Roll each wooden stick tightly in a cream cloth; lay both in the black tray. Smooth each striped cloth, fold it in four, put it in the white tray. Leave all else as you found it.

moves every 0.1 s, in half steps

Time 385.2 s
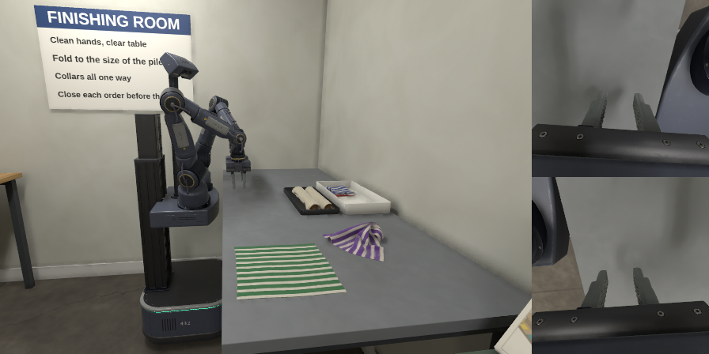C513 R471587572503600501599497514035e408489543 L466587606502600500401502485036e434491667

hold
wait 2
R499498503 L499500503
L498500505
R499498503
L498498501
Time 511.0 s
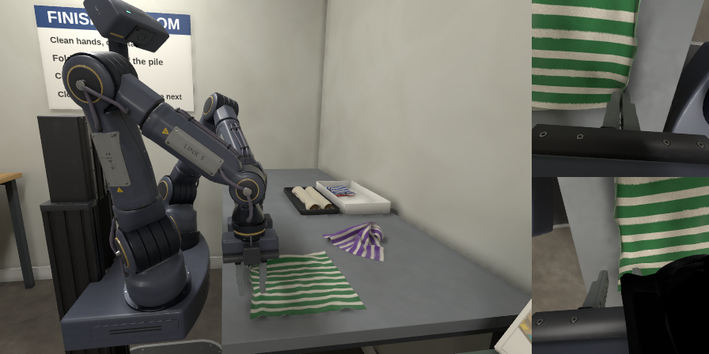C513 R494592384504600501599496513033e429487381 L492597420504600501401505486002e465498481

hold
hold
R498504501498498501500
R500510500
R501514502499498503500
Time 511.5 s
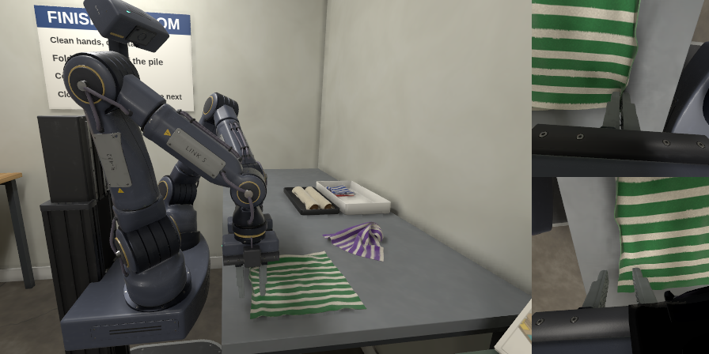C513 R494594384503600500599497514033e430487380 L492597420505600501401505486002e465498481

R499516503
R498514501
R498512501
R498510501
R498508501
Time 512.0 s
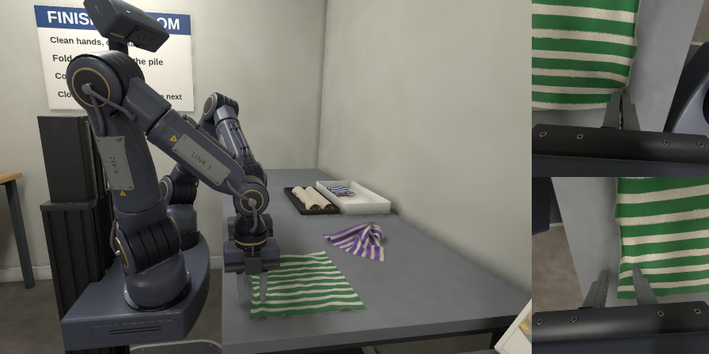C513 R494597384502600500599498514033e434488376 L492597420504600501401505486002e465498481

R498506501
R499506503
R499506503
hold
hold
R498502501
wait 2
R500502500500500500496
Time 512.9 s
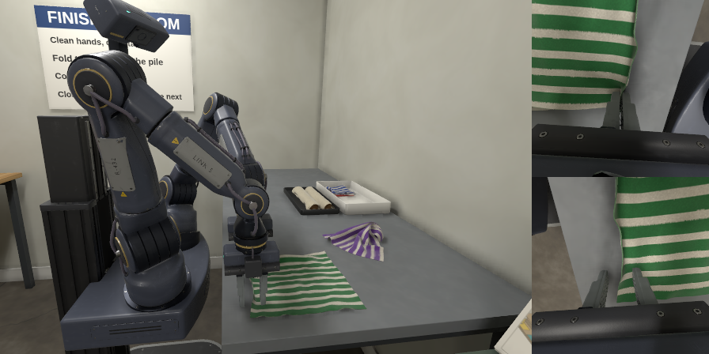C513 R494599384503600500599497514033e435488374 L492597420505600501401505486002e465498481

R503502501500500500492
hold
R501502502500500500492
R501502502
R503502501500500500496
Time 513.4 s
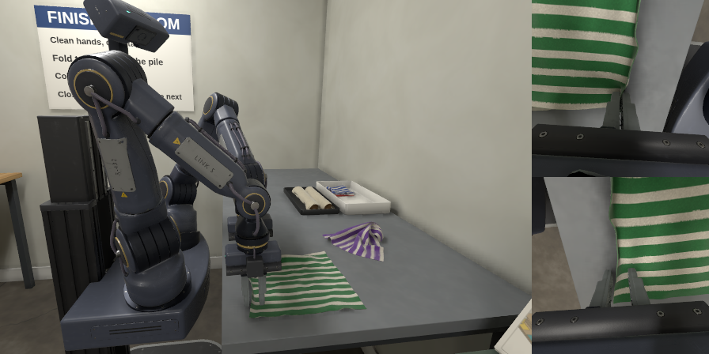C513 R495599384503600500599497514021e436488373 L492597420505600501401505486002e465498481

R503502501
R503502501500500500496
R503502501499500498500
R503502501499500498497
R503502501501500497500
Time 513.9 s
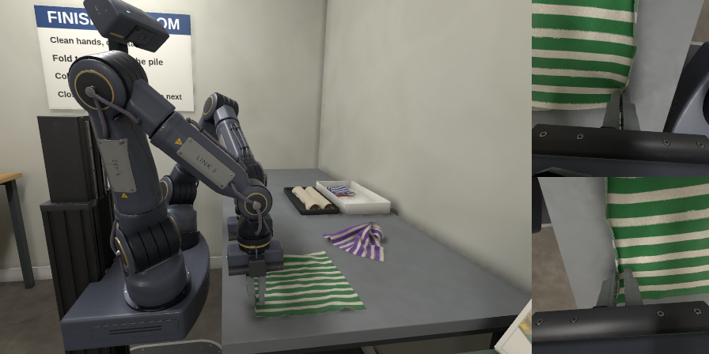C513 R497599384504600500599496514009e436489373 L492597420505600501401505486002e465498481

R503502501501500497497
R501502502
R503502501
R503502503
R503502503
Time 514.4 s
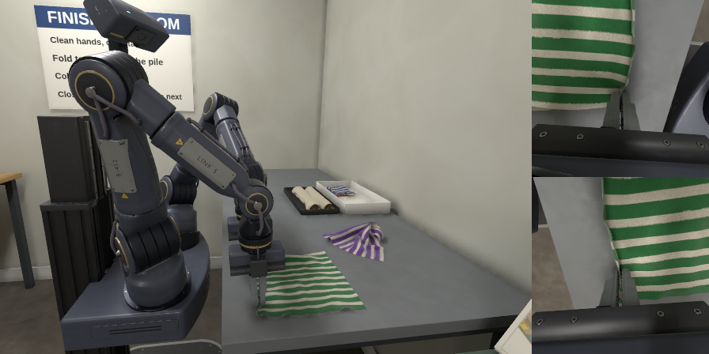C513 R498599384506600501599494514004e437489372 L492597420505600501401505486002e465498481

hold
hold
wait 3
R498502501500500500497
hold
hold
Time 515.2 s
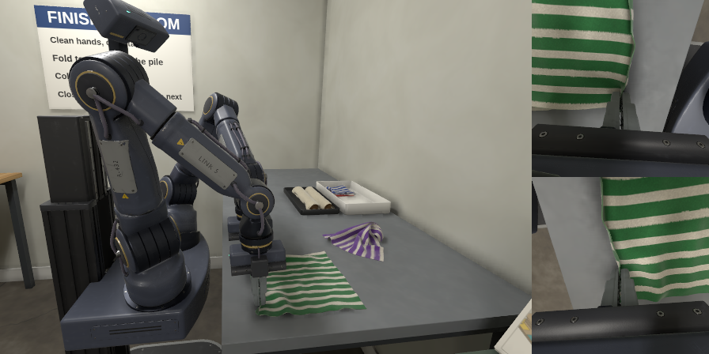C513 R498599384505600501599494514001e437489372 L492597420505600501401505486002e465498481

hold
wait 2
R500494500500500500505 L501494502
R501486502499500503500 L503490501499502503500
R503480501499500504500 L507484502498502505500
R505474502500500506500 L510480503498500505500
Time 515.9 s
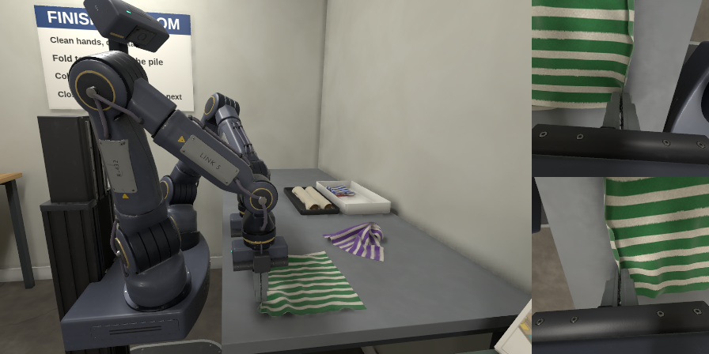C513 R499596384503600501599497514002e437489372 L494595420502600500401502486002e465498483

R507470502498500507500 L510478503498500505500
R511468502498500507500 L514474504498500507500
R523464505499500509500 L525468504499500509500
R536460507498500511500 L536460507499500511500
R545462508498500511500 L545462508498500511500
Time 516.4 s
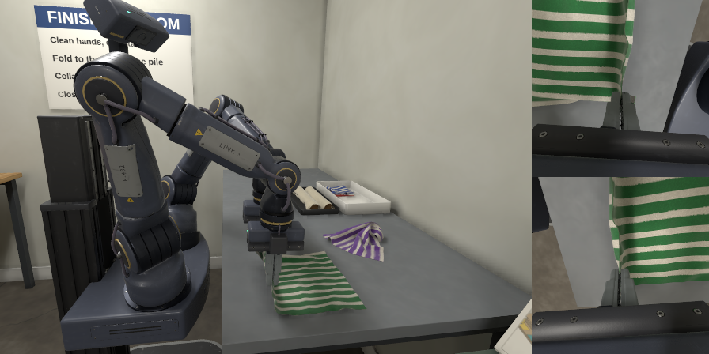C513 R506586385495600499599506514002e441490368 L501586421494600499401494486002e468500486

R550468510498500513500e570534440 L549468509498500513500
R552476510498500513500e583542440 L549476509498500513500
R554480509498500513500 L554480509498500513500
R554486511497500516500 L556486510499500515500
R556492510497500516500 L556492510499500515500
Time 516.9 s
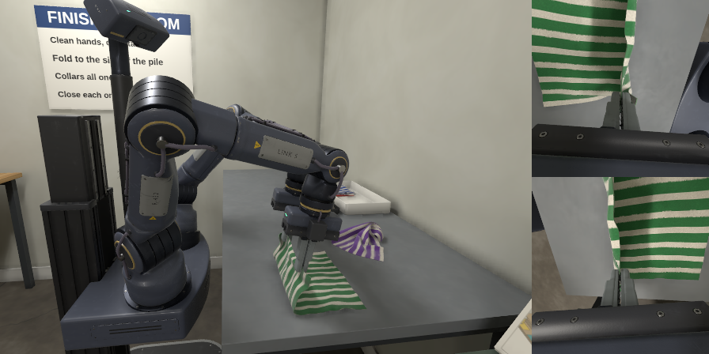C513 R521581387481598497597520514002e463501355 L516581423480598497403480487002e478507485

R556500510496500514500 L556500510498500513500
R554508511496500514500 L556508510496500514500
R552514510498500513500 L552516510496500514500
R549518509499500511500 L549520509498500513500
R542520507498498507500 L542520507
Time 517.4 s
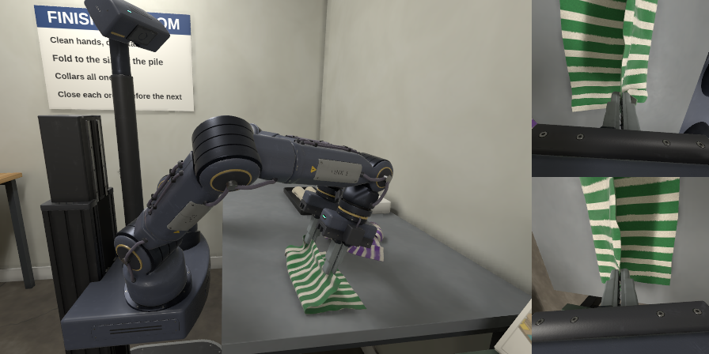C513 R536584390469595496594532514002e485514355 L531584425468595495406467487002e489522479

R534520507498498505500 L534520507499500504500
R530522507499500504500 L530524507
R527526506 L527528506499500503500
R525526504498500501500 L523526505501500502500
R521524506498500501500 L520524504501500502500
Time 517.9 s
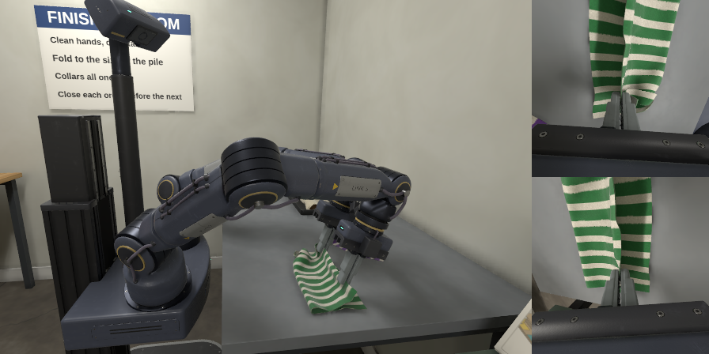C513 R544591391465594495593535514002e495522359 L539591426465594495407465487002e495533474

R516522505 L516520503
R511516502501500502500 L510516503
R505506502 L505508502
hold
hold
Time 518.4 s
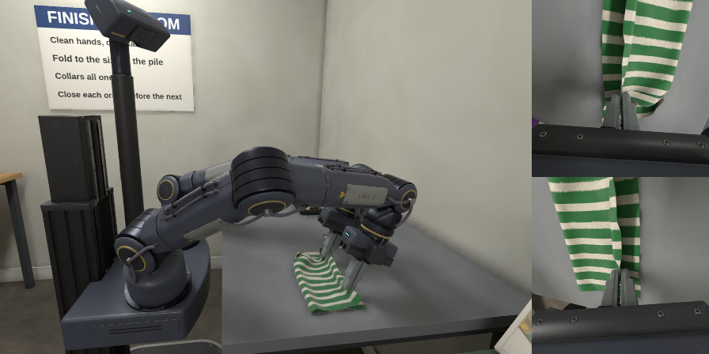C513 R547594391464593495592536514001e498525360 L542594427465594495407465487002e496539472

hold
R501500502499500496510 L499500503499500498510
R505502502500500494514 L503502503501500496514
R507502502501500491500 L506502504501500491500
R507500502502500489527e492500490 L508502504502500489527
R510498503504500482500 L510500503502500482500
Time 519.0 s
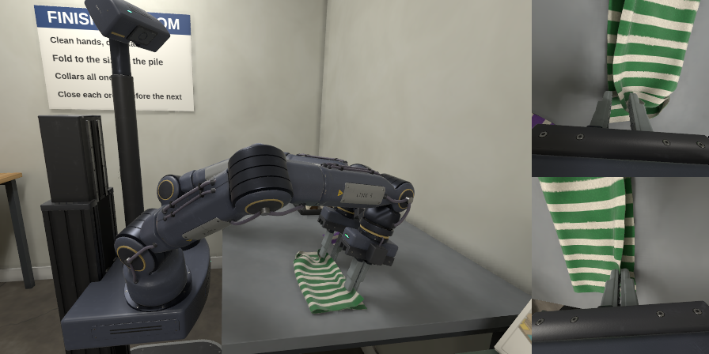C513 R548595391471596496595530514002e497525359 L544595427470595496405470487029e495536473

R511498502504500475534 L510498503502500476507
R510496503504500473500 L508494504504500473500
R508494504502500476532 L507492502502500476500
R501488502502500482500 L501488502501500483500
R492482501502500489507 L494482502500500487496
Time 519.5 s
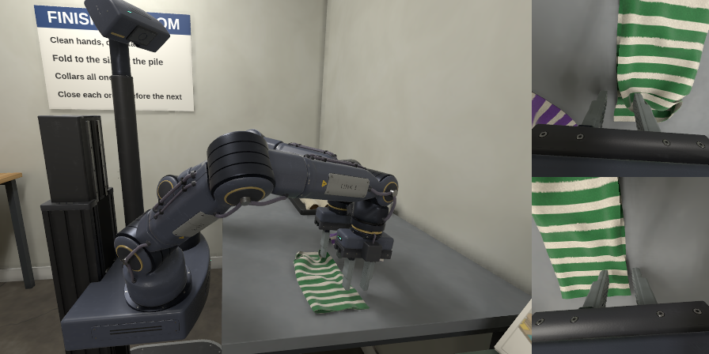C513 R551594392491600499599509515035e489519355 L546594427490600498401490487036e491525477

R485476499501500491500 L487476500501500491500
R485474499500500494500 L483474499502500493494
R485476501501500496500 L483476499
R487480500 L487482500499498498500
L492490501
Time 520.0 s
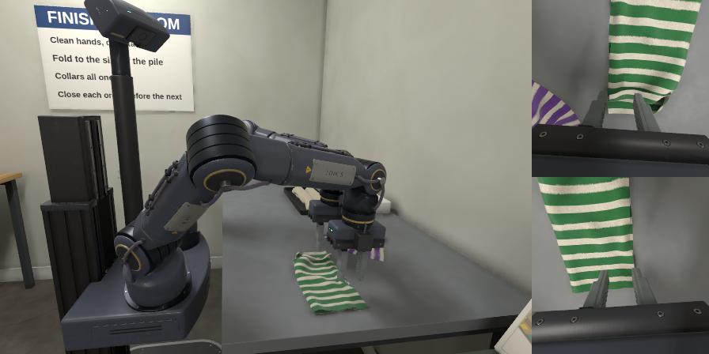C513 R548588391497600499599503515031e483514354 L543588427496600499401496486036e486518479

R496496501500500500497
R496498501500500500497
R496498501500500500497
R499498503500500500497
hold
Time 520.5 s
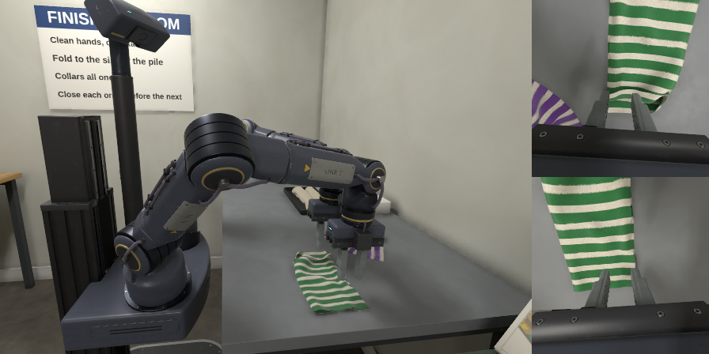C513 R547588391497600500599503515028e482513354 L542588427496600499401496486030e486518479

R498498501
hold
hold
hold
R497498497499508498500 L496498499501494497500
R496498493499516498503 L494496500501486497497
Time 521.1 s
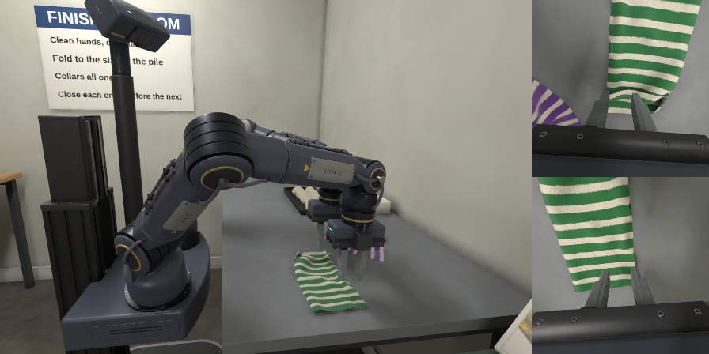C513 R547588390497600499599503510028e482513354 L542588427497600500402497483030e486518479

R494496489499520498500 L493494498500480500500
R494496489499524498500 L491496499500476500500
R493496485499528498500e489496493 L489496498499472498500
R492496484499532498500 L489496498499468498500
R492496482499534498500 L490494497501466497496
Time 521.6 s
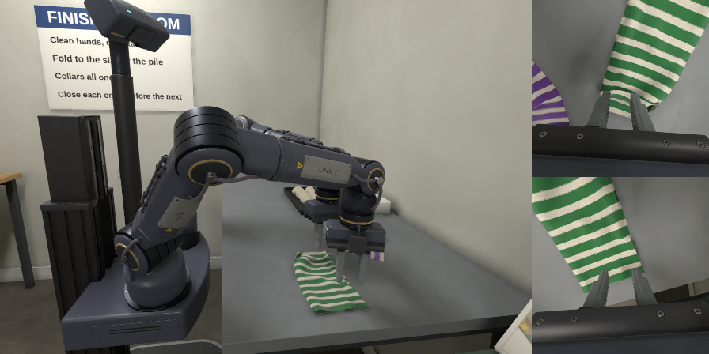C513 R546587387499600500599501485031e479511353 L540587426498600499409498458023e484515478

R492496482499534498500 L489496498502466499494
R492496482499534498500 L486496496500466500500
R492496484499536498504 L488496496499464498500
R493496485499536498500 L488494496501464497500
R493496485501534497500 L488496496502466499497
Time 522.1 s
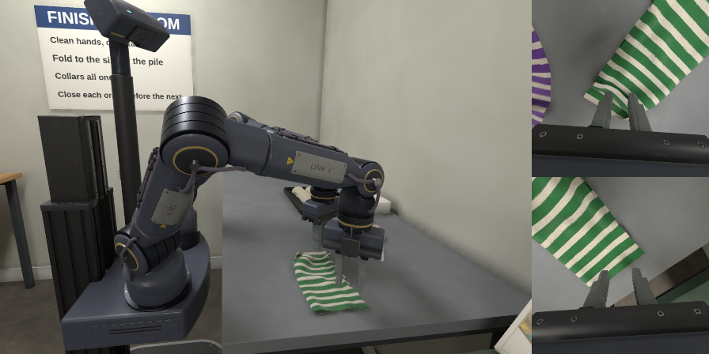C513 R544587382500600500588500453031e474508354 L537586424500600500428500430018e481512476

R492496488500532500500 L490498495500468500500
R492498490500532500500 L490498497501468497500
R492498494500532500500 L490498497501468497500
R491498492500532500500 L487500494500468500500
R494498494500532500500 L489504493502468499500
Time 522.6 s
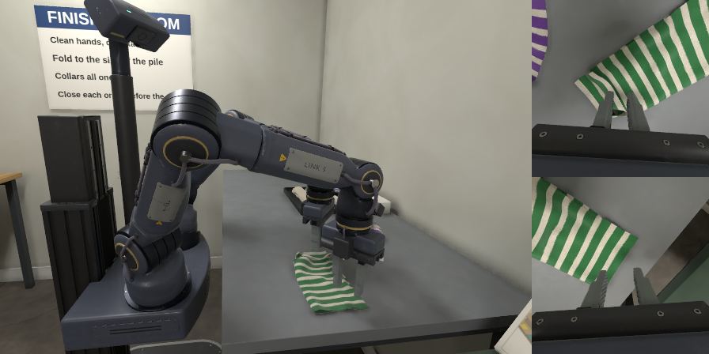C513 R543587379500600500572500430035e472506355 L535586423500600500450500413018e478511474

R492500494500534500503 L489504493502466499497
R492500494500534500500 L489506493502466499500
R492500496499534498500e495498498 L489506491502466499500
R492500496499534498500 L490508491502466499496
R492500494500532500500 L490508491502468499500
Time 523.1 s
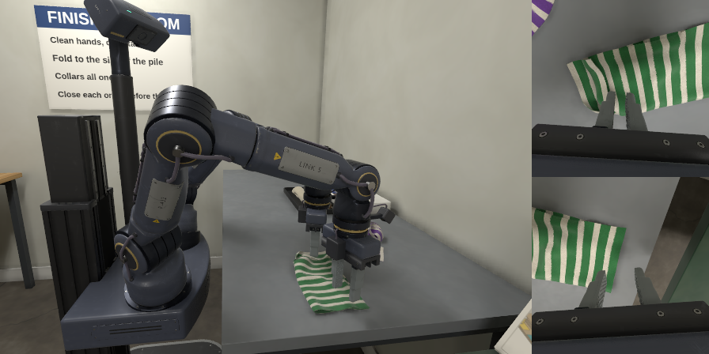C513 R541587377501600500543500410038e470504355 L533589420500600503484503401014e476511470

R492500496500530500500 L490506491502470499500
R492500496500530500500 L491506492502470499500
R495500498500526500500 L491506492500474500500
R495500498500522500500 L492506494500478500500
R496498499500518500500 L494504496502482499500
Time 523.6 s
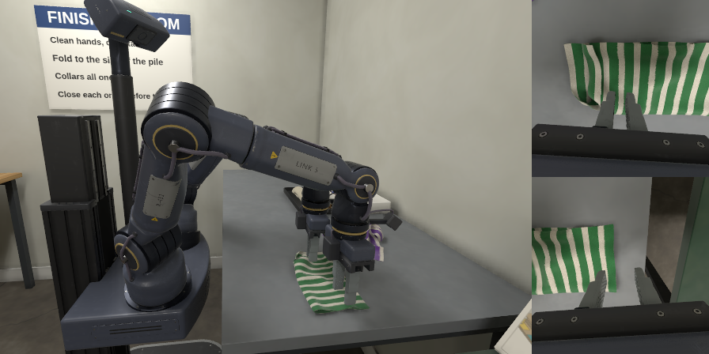C513 R540588376500600500519500402038e468503356 L531591418499600504509504400014e475511466

R496498499500514500500 L494502496502486499500
R496498499500508500500 L496500499500492500500
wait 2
L498498501
hold
L499504504
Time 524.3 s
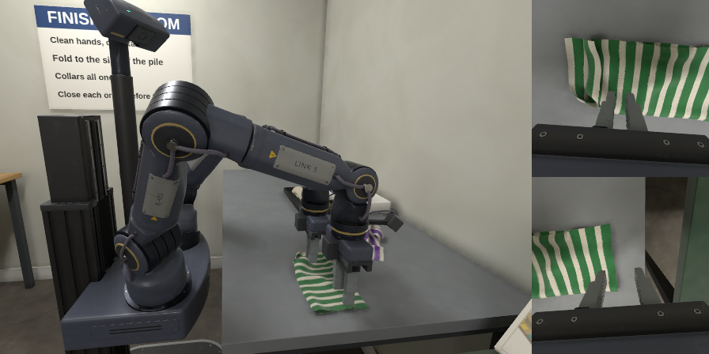C513 R540588376500600500514500401038e468502356 L530591417499600505514505401014e474512465

L500512506
L503518508502500499500
L503518508
L500516506
L498512505
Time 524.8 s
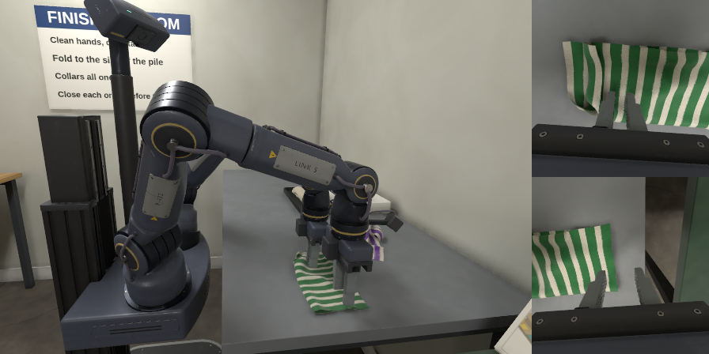C513 R540588376500600500514500401038e468503356 L531596418499600506514506401014e476513465

L499510503
L498508501
L498508501
L499506503
L499504503
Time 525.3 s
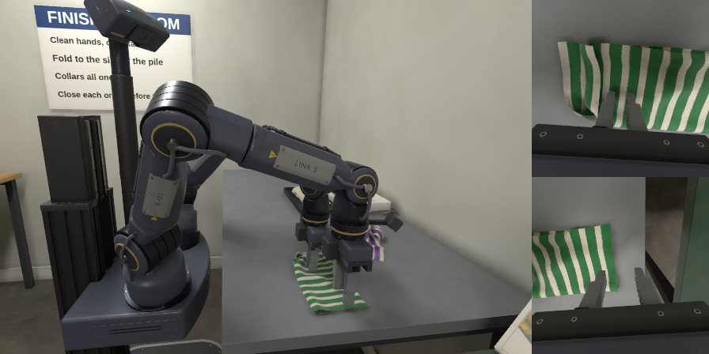C513 R540588376500600500514500401038e468503356 L531598418499600506514506401014e476513464

L498502501500500500497
L498502501500500500508
hold
hold
hold
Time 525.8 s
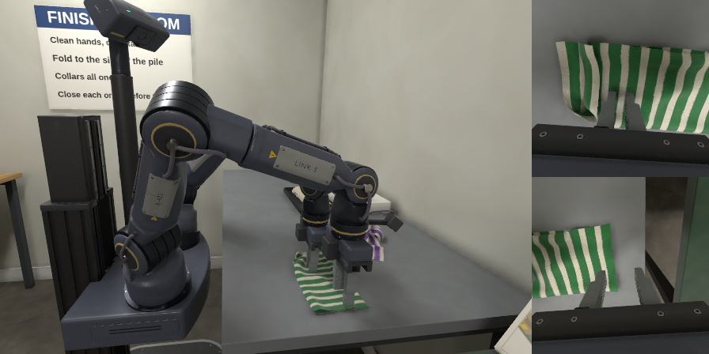C513 R540588376500600500514500401038e468503356 L531598418499600505514506401012e476514464

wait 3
L498502505502500499506
L496502508502500499513
L497502510
L497502510500500500510
L498502511
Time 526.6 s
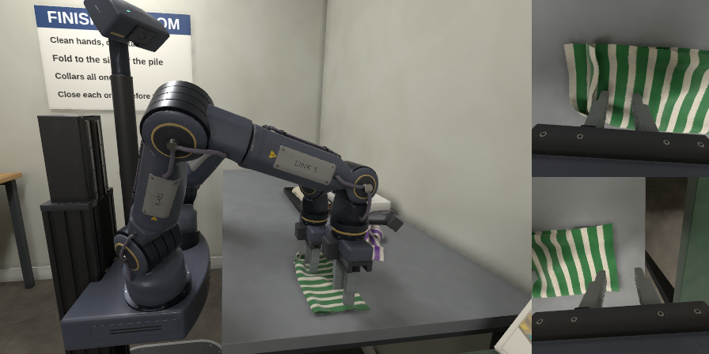C513 R540588376500600500514500401038e468503356 L531598420500600506514506401032e476513465

L496502512500500500507
L496502512
L495502510500500500507
L497502510
L497502510498500501507
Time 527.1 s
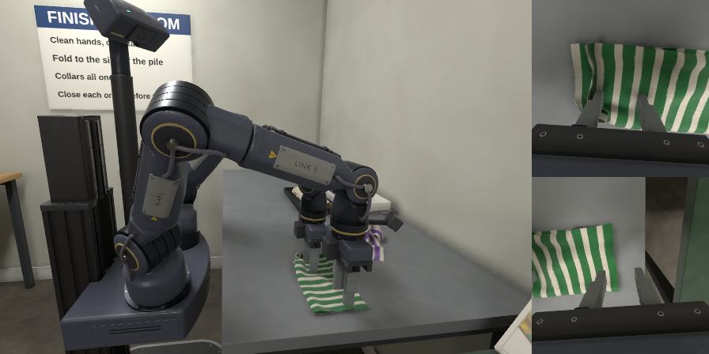C513 R540588376500600500514500401038e468503356 L531598422500600505514505401052e475511467

L496502512
L495502510500500500507
L495502510500500500500
L497502510500500500507
L498502511
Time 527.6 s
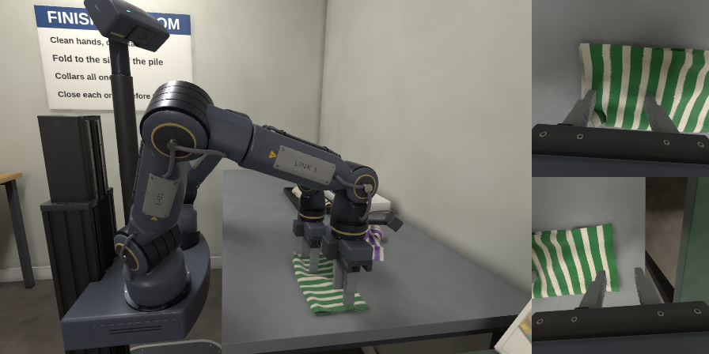C513 R540588376500600500514500401038e468503356 L531598424500600503514503401067e475510469

L498502511500500500507
L496502512
L495502510500500500507
L495502510
L497502510500500500507
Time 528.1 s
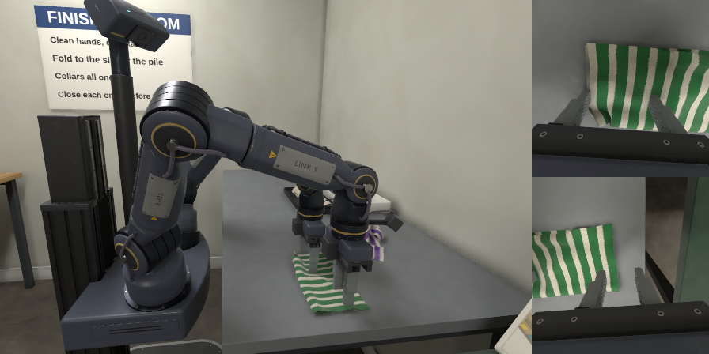C513 R540588376500600500514500401038e468503356 L530598427500600502514502401087e475509471

L498502511
L498502511502500499507
L496502512
L495502510
hold
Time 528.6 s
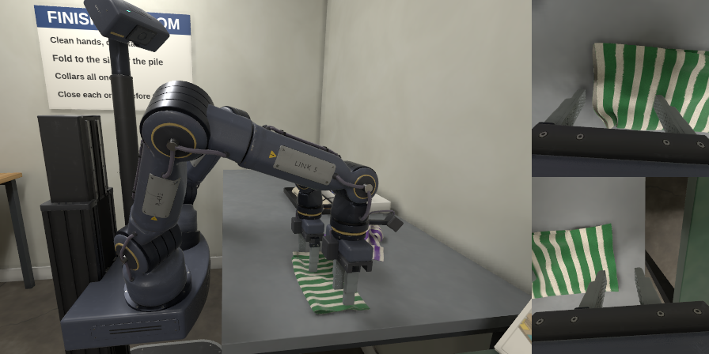C513 R540588376500600500514500401038e468503356 L530598429500600502514502401095e474508473

hold
hold
L497494503501500502497
L497484503503500501495
L498476501
R498498501 L499476498
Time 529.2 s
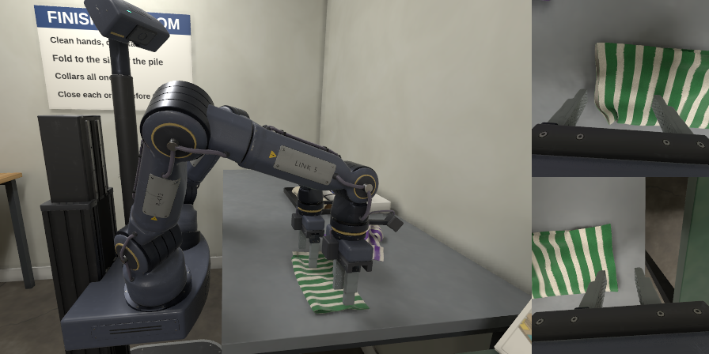C513 R540588376500600500514500401038e468503356 L530595429500600503514503401090e474507473

L497478499497498499494
L497482499497492499484
L496484499500484500500
L496486499500478500487
L496486499497472499500
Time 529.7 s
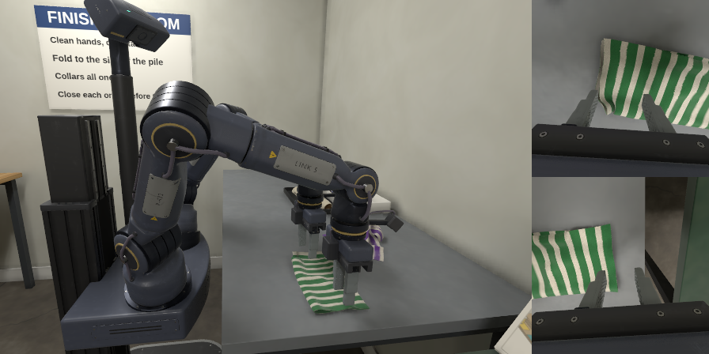C513 R540588375500600500514500401038e468503356 L529591428500600502527502404061e472505473

L496486501497468499487
L496488499497466499500
L497490499497464499490
L498494501498466501500
L497496499500468500489
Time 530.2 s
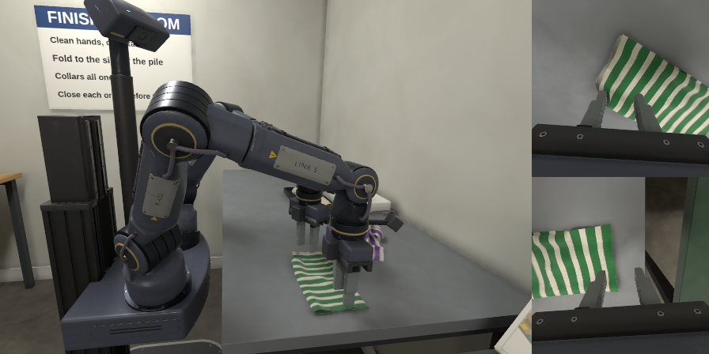C513 R540588375500600500514500401038e468503356 L529589428500600500557500418031e469504472

L497500499501468502500
L497504499501468502490
L500506500503468503500
L499508498506468504495
L497510499504474505500
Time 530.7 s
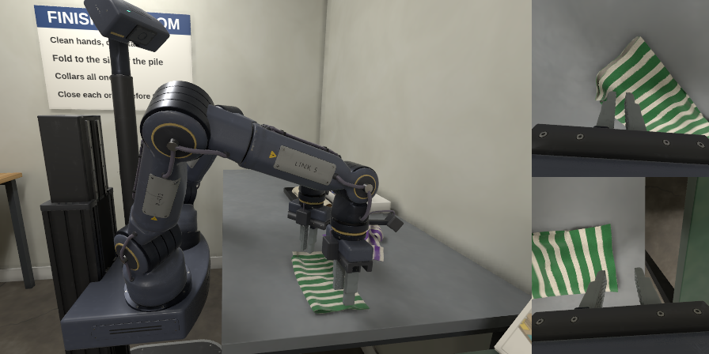C513 R540588375500600500514500401038e468503356 L529590427496600503579504438012e470506468

L497512499503480503500
L498516501
L498522501500496500500
L499522503
L499518503
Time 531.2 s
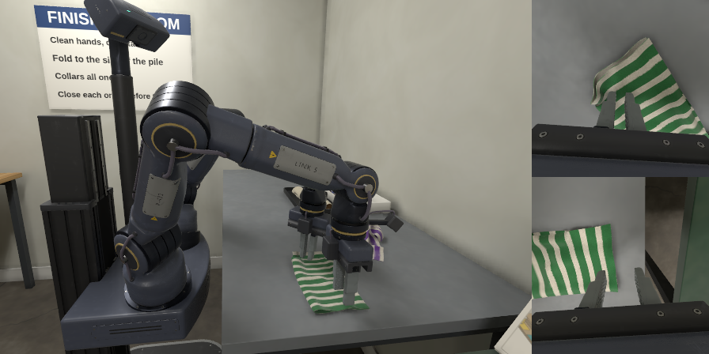C513 R540588375500600500514500401038e468503356 L529595427495600503583506444012e471508466

L498514501
L498510501
L498508501
L498506501
L499504503
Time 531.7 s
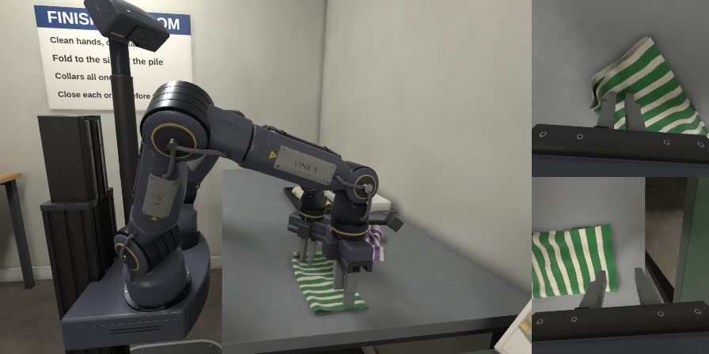C513 R540588375500600500514500401038e468503356 L529598427495600503583506444012e472509465

L499502503
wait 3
L495502504500500500506
L493502504500500500513
L492502507
L490502508500500500520
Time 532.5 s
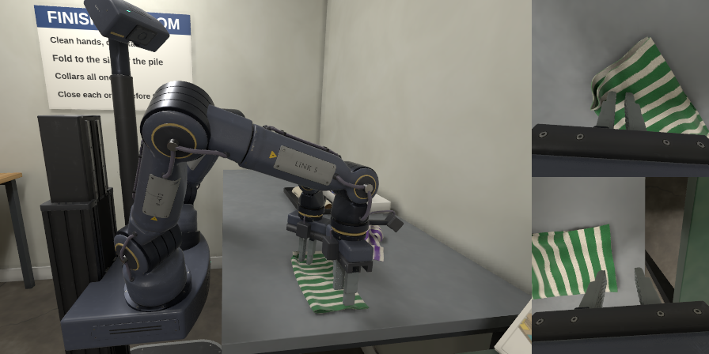C513 R540588375500600500514500401038e468503356 L529598427496600503583505444012e471508466

L490502508
L490502508500500500527
L490502508
L489502506500500500518
L491502505
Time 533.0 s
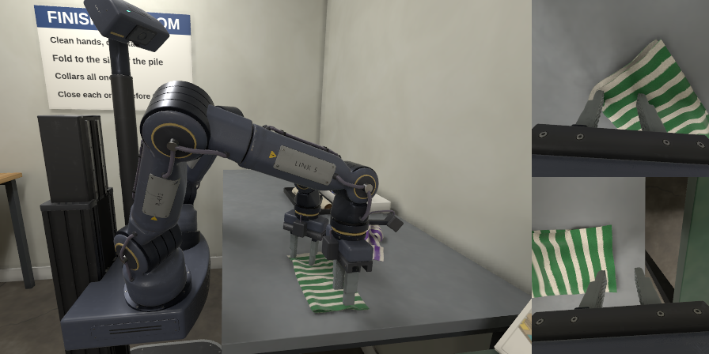C513 R540588375500600500514500401038e468503356 L527598428496600502583504444046e470507467

L491502505499500498507
L490502508
L490502508500500500507
L490502508
L492502507500500500507
